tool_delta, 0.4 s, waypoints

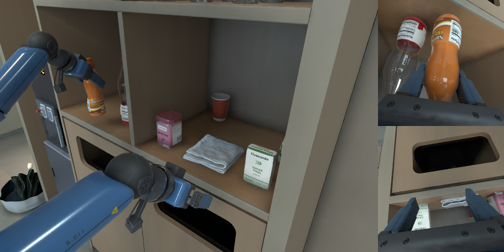R 2 409 468, 43 67 61, -82 0 58, 94. L -336 281 891, 30 68 67, -91 1 41, 60. Camera 445, 1 45 89, 100 -1 0

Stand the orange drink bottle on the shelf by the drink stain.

R500500500 L457570560495500497490
